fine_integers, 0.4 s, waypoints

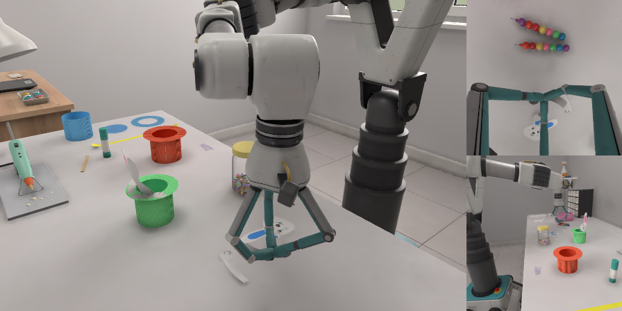R 551 245 37, 1 1 -100, 52 -86 0, 0, tips 0 -6 166, 4 1 167, -6 3 167. Base. Camera 816 581 413, -46 -78 -42, -86 51 0
55066,24456,3651,-30208,-8432,-175,0,0,-569,16648,403,130,16726,-584,317,16749,0,0,0

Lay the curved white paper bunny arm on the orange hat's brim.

55602,17234,11965,-28587,-7981,-5129,0,0,-8,16381,-437,-252,16266,282,-134,16272,3,-6,2
